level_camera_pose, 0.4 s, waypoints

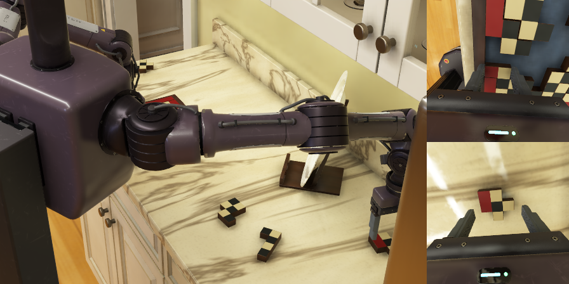R 419 1042 1195, 0 100 0, 96 0 27, 85. L -246 1061 1626, 0 100 0, 88 0 48, 46. Base. Camera 1096, 0 55 83, 100 0 0
R605760549500600500596500527085 L438765657500600500588500548046 B500500500

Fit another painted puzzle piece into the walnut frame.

R604766548500600501596499527085 L438765656500600500588500548036
